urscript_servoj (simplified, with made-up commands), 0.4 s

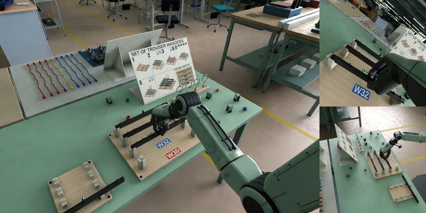R joints -26 4 100 5 -67 -7, 538 266 76, 0 0 -100, 84 55 0, 4, tips 20 43 148, 32 65 151, 8 67 150, -14 52 68. Torso joints 769. Base. Camera -66 297 709, 77 -3 -63, -2 -100 2
servoj([-0.4604, 0.0741, 1.7379, 0.0789, -1.1697, -0.1234])
rq_move(246)
set_thumb([0.020, 0.043, 0.148])
set_index([0.032, 0.065, 0.151])
set_middle([0.008, 0.067, 0.150])
set_ring([-0.014, 0.052, 0.068])
set_torso([0.769])
set_base([0.000, 0.000, 0.0000])

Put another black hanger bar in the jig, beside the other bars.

servoj([-0.4606, 0.0738, 1.7453, 0.0773, -1.1785, -0.1223])
rq_move(241)
set_thumb([0.020, 0.042, 0.148])
set_index([0.032, 0.067, 0.151])
set_middle([0.008, 0.068, 0.150])
set_base([0.000, 0.000, 0.0001])
